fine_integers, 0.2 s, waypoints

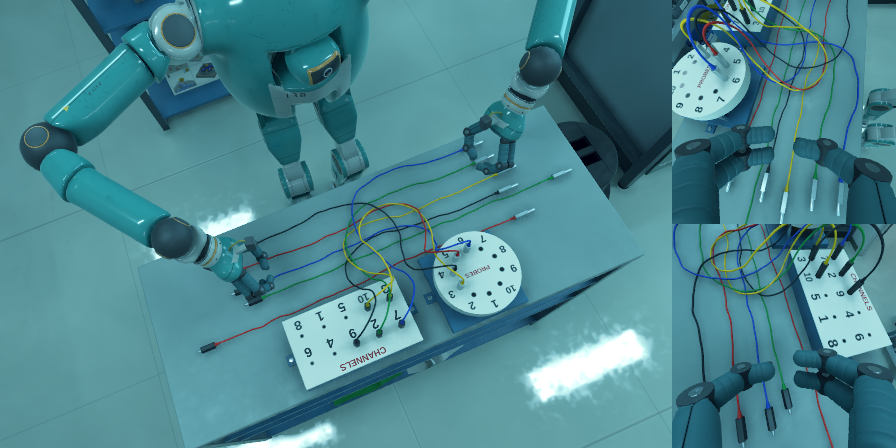R 513 -246 113, 27 51 -82, 96 -20 19, 17, tips 0 -17 129, 12 17 131, -12 17 131. L 464 251 133, 24 -52 -82, -97 -19 -16, 17, tips 0 17 129, 12 -17 130, -12 -17 130. Base. Camera 863 -158 1121, -37 8 -93, 37 93 -7
51258,-24579,11318,-21220,-18345,-8225,1707,0,-1736,12933,1152,1689,13053,-1151,1673,13051,46353,25148,13281,21046,-18216,7936,1709,0,1749,12920,1152,-1670,13046,-1151,-1669,13047,0,0,0

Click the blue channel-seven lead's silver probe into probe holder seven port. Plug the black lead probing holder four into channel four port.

48204,-26184,10235,-21724,-19646,-6427,1701,0,-1770,12964,1151,1671,13075,-1152,1687,13074,43864,26191,11601,21655,-19418,6257,1706,0,1741,12921,1151,-1673,13069,-1151,-1679,13053,-46,8,-2
